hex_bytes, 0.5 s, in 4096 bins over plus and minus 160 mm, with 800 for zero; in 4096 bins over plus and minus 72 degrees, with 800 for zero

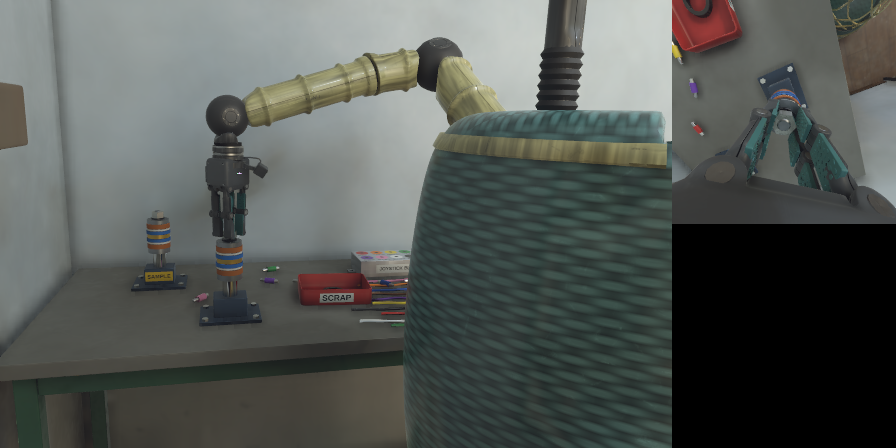R -221 233 1082, 0 100 0, -44 0 -90, 25. Base. Camera 433, 1 20 98, 100 -3 0

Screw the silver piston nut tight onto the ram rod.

80A8058057FB807E95D42800800800
